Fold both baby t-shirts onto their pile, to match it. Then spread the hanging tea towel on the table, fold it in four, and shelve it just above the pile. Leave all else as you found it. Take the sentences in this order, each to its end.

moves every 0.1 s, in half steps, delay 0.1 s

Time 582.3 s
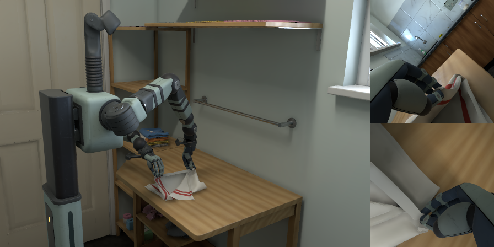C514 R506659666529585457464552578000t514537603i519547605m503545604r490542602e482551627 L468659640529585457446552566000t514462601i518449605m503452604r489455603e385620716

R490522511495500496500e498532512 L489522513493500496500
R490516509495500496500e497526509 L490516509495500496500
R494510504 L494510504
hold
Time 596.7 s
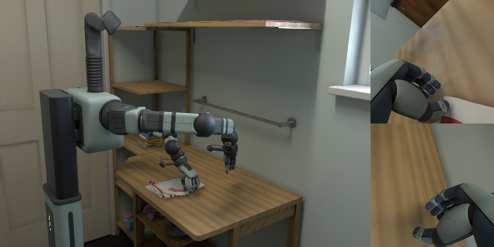C514 R549647636500600500524500597032t512517604i518562605m503562605r489562602e514575554 L505669623500600500416500554021t513477604i518443605m504443605r490443602e439610688

L496510499
L498508499
L497510501
L497510501
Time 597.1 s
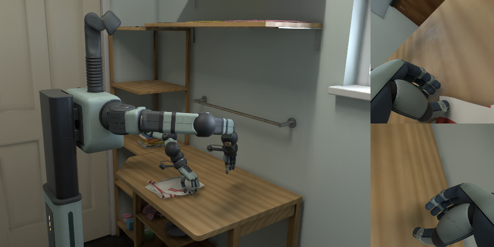C514 R549647636500600500524500597032t512517604i518562605m503562605r489562602e514575554 L505671623500600500416500554021t513477604i518443605m504443605r490443602e439611688

L497510501
L498510499
L498510499e496510494
L496506501
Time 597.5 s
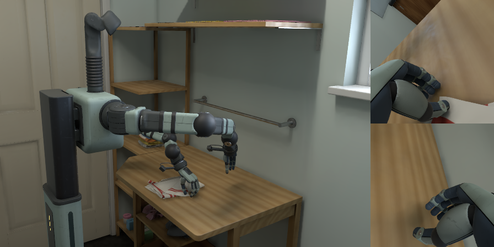C514 R549647636500600500524500597032t512517604i518562605m503562605r489562602e514575554 L505673623500600500416500554021t513477604i518443605m504443605r490443602e438612688

L497498501
L497498501
hold
hold
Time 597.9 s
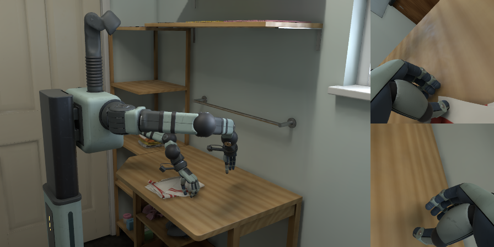C514 R549647636500600500524500597032t512517604i518562605m503562605r489562602e514575554 L505674623500600500416500554022t513477604i518443605m504443605r490443602e438612687

hold
Lt500500501
hold
L497500501
L497502501
L497504501
L497504501500502500500
Lt500501500
Lt500499500i500502500m500501501r500501500
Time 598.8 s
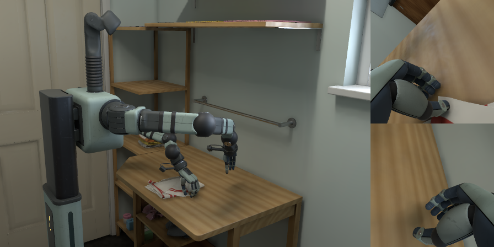C514 R549646636500600500524500597032t512517604i518562605m503562605r489562602e514575554 L505674623500600500416500554021t513477605i518443605m504443605r490443602e438612687

L495502502m500502501r500502500
Lt500497500i500502500m500501500r500501500
L495502502r500503500
L495502502t500494498i500504499m500502499r500506500
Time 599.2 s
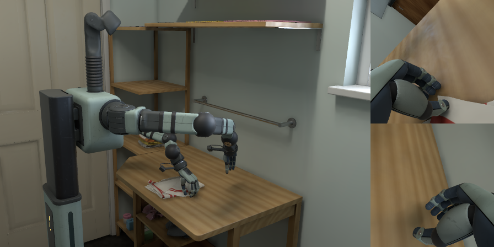C514 R549647636500600500524500597032t512517604i518562605m503562605r489562602e514575554 L505674623500600500416500554019t513476605i518445606m504445606r490445602e438612687

L495504502t500498500i500502500r500501500
L495504502t500497500i500504500m500505500r500503500
L495502502t500498500i500501500m499500500r500503500
L495502502t501492498i500505499m500502500r500505500
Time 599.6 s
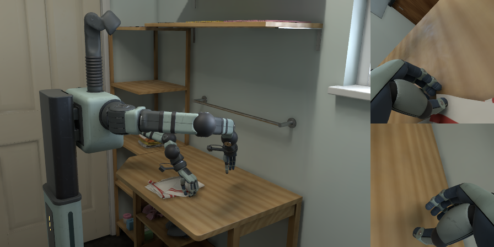C514 R549647636500600500524500597032t512517604i518562605m503562605r489562602e514575554 L504674623500600500416500554013t512472604i518448605m504447605r490448602e438612688

L495502502t500499500i500502500m500502500r500502500
L495502502t500498500i500503500m500504500r500502500
L495502502t500500501m500504500
Lt500496499i500503499m500501500r500504500
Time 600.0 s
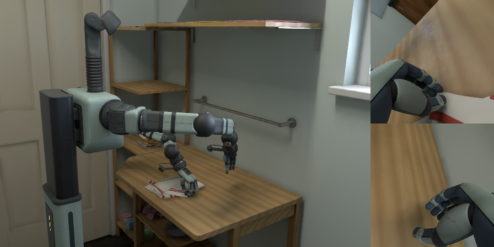C514 R549647636500600500524500597032t512517604i518562605m503562605r489562602e514575554 L504674624500600500416500554006t513468604i518451605m503449605r490452602e437612688

L492502504t501488495i500508497m500503498r500504500
Lt502483493i499511496m500505498r500504500
L497502501
L497502501i499507497m500503499
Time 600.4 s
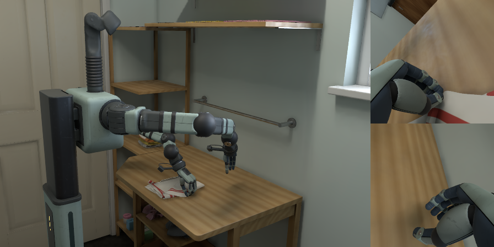C514 R549647636500600500524500597032t512517604i518562605m503562605r489562602e514575554 L503674624500600500416500554000t513461601i518456604m503453604r489456602e437613689

L497502501i500508497
Lr500501500
hold
Lt503490496m501502499
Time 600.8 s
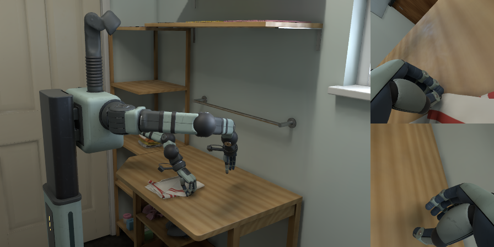C514 R549647636500600500524500597032t512517604i518562605m503562605r489562602e514575554 L504674624500600500416501554000t511460601i518456604m503455604r489457602e437613689

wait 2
L496494501500500500500m500503499
L496488501t503490495r500501500
L497482501499498497500i498509496
L496480501
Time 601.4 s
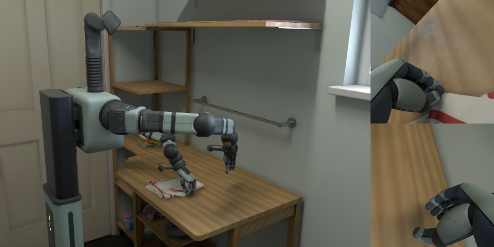C514 R549647636500600500524500597032t512517604i518562605m503562605r489562602e514575554 L503673624500600500416500554000t511459601i519456604m504454604r489458602e437612689

L493478502499498497500t501508503i499499501m500499501r500501500
L495484502t502504503i500502501m500502501r500503500
Lm500503501r500499500
Lm500504501
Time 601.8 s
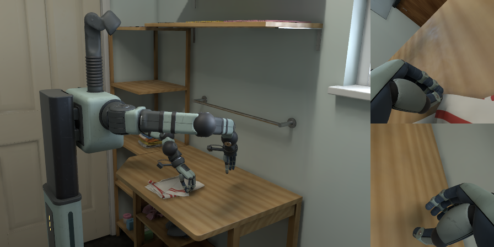C514 R549646636500600500524500597032t512517604i518562605m503562605r489562602e514575554 L503669624502600499415502553000t511463603i517455606m503454605r489459602e437611691

Lt501498499i500505498m500501499r500498500
R497498497500498500500 L497492501t501497499m500501499
R498498495502494501500 L497482501t501496499m500501499
R499498491503492499500 L497474501t502497500m500501500r500499500
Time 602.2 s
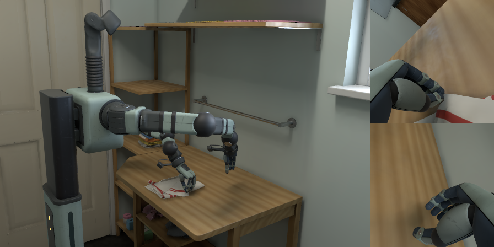C514 R549647636500600500523500597032t512517604i518562605m503562605r489562602e514575554 L503669625502600499415502553000t511464604i518457605m503456605r489458602e437611691

R499498489503492499500 L497472501t501500500i500501500m500501500r500498500
R498498489503490499500 L497472503501500503500t501505500i500496500m500496500r500494500
R498500489502490501500 L496470505t501503500i500498500m500500499r500498500
R496500488504490501500 L494470504t501504501i500497500m500497500r500496500
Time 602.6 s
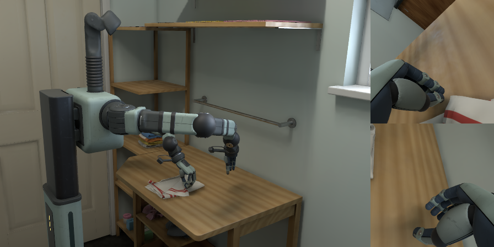C514 R550647634501600502517498599032t512517604i518562605m503562605r489562602e513575552 L503664625501600499415501553000t512464604i518456606m503456605r489456602e438608692

R496502488504488499500 L494470506500498500500i500499500m500499500r500499500e503492503
R494502487504488499500 L494470511t500504500i500496500m500495500r500496500e503490503
R491502489502488501500 L492474512502498501500t501500500i500499500m501500500r500501500e502490505
R491502489502486501500 L492474518502496501500t500503500i500497500m500497500r500497500
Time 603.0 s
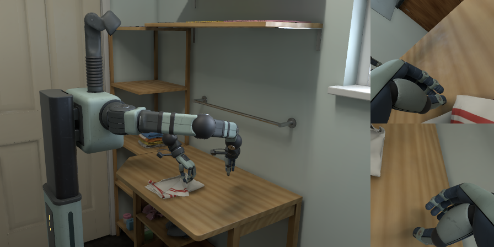C514 R549647631500600505508495600032t512517604i518562605m503562605r489562602e513575550 L502658626501600500415501553003t512468605i518454605m503453605r489453602e439605693

R489502490504484499500 L488474528499494502500t500501500i499500500m500500501r500499500
R486502491508484501500 L486472542500492500500t500504500i500496500m500496500r500495500
R484504492508482503500t500499500 L480474552500492500500t500500499i500499500m499500500r501500500
R482504492509480503500 L479476562500492500500t500503500i500497500m500497500r500497500e471490543
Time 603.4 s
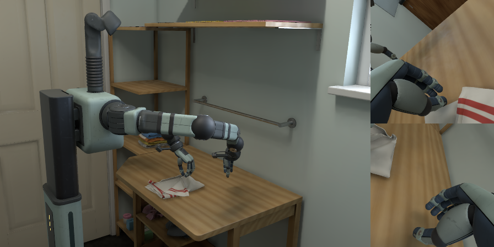C514 R547648629500600508497492600032t512517604i518562605m503562605r489562602e512576548 L500652632500600500413500549007t512470605i518451605m503451606r489450602e437602698

R478506490509478503500 L477476573500490500500t500501500i499500500m500499500r500501500e463492546
R476508490509478503500i500501500m500501500r500501500 L475478578500490500500t500504500i500497500m500496500r500496500e458490549
R474508489509478503500 L474478582500492500500t500501500i500499500m500500499r500499500e453488550
R472508490511478504500 L476482583500492500500t500503500i500496500m500497500r500496500e453488545
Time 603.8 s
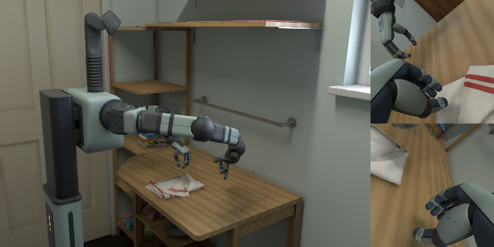C514 R543650627496599514482485597033t512516604i518562605m503562605r489562602e512577547 L496647647500600500410500543011t512473604i517449605m503448605r490449602e430600708

R472510490511478504500t500499500i500501500 L478486581500492500500t500501500i500499500m500499500r500499500e452488543
R470510490509478503500 L480490576500492500500t500504500i500496500m500496500r500496500e454490535
R469510492509478503500 L482492570499492502500t500501500i501500500m500499500r499500500e458490530
R467512493509480503500m500501500 L484496564500492500500t500504500i500497500m500497500r500497500e462492523
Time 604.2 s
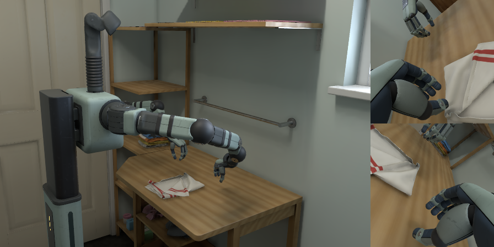C514 R538652625491597521467477592034t512516604i518563605m503563605r489563602e512579546 L492644664500600500407500538016t512475604i517446605m503446605r490445602e419598717

R467514493509480505500r500501500 L486498559500490500500t500501500i500499500m500499500r500499500e466494520
R468512493509478503500 L488500555500490500500t500504500i500496500m500496500r500496500e467498516
R470512494511478504500 L490498554500492500500t501500500i500499500m500499500r500499500e470498515
R470514494509480505500 L490500554500492500500t500503500i500497500m500497500r500497500
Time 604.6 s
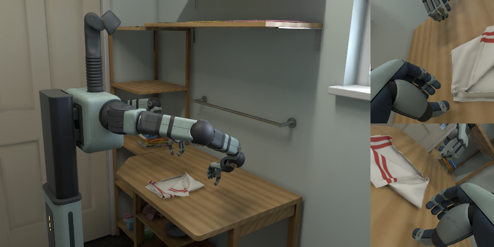C514 R531655624485595526454470584035t512516604i518563605m503564605r489564602e512581547 L489644677500600500405500531022t512478604i518444605m503444605r489443602e411597722

R470514496508480507500 L491500552500492500500t500501500i500499500m501500500r500500499
R469512498508482507500 L493498551500492500500t500503500i500498500m500498500r500498500
R468514500508482507500 L494498549500492500500t500501500i500499500m500499500r500499500
R470516500508484507500 L493498544500494500500t500502500i500498500m500498500r500498500
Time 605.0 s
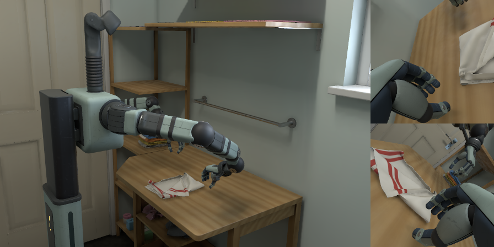C514 R525658623477593529444462574035t512516604i518563605m503564605r489564602e512583550 L488644688500600500403500526026t512480604i518441605m504442605r489441602e405595725

R469516504506484506500 L494500542500494500500t500501500i500499500m500499500r500499500
R469516504506484506500 L497500539500492500500t500502500i500499500m500499500r500499500
R468516506506484506500 L496498537500492500500t500501500e489504502
R471516505506486506500 L497498535500494500500i500499500m500499500r500499500
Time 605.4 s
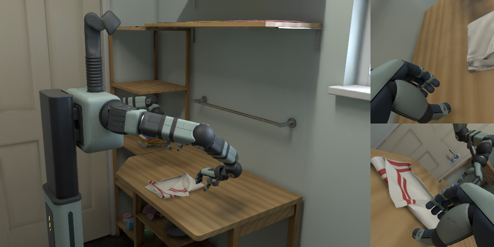C514 R519662624468590531437456564035t512516604i518563605m503564605r489564602e513586554 L487644697500600500402500521029t512481604i518440606m503440605r489440602e401594727

R471516505506488506500 L497500533500494500500
R473514505505488504500 L498498531501494498500t500501500m500499500r500499500
R475514506505488504500 L499498527501496498500
R477512505505490504500 L499498523500496500500i500499500r500499500
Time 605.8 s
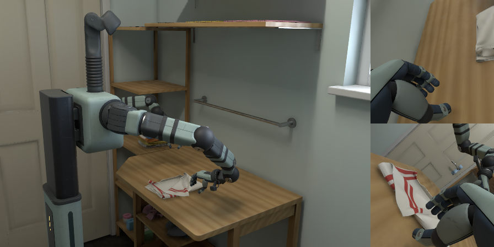C514 R513665625462587531433451556035t512516604i518563605m503564605r489564602e513589558 L487644705500600500401500516030t512482604i518439606m503439605r489439602e399594727

R479512506505492504500 L499500521500496500500
R484508503503494503500 L499500515
hold
hold
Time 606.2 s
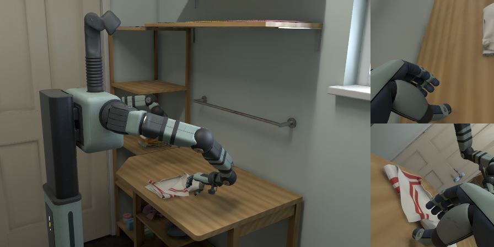C514 R509668626457585531431447550035t512516604i518563605m503564605r489564602e513592562 L487644709500600500401500514032t512483604i518438606m503439605r489438602e398593728

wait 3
R501498498
hold
hold
R504494495499502497500 L496498492500498500500
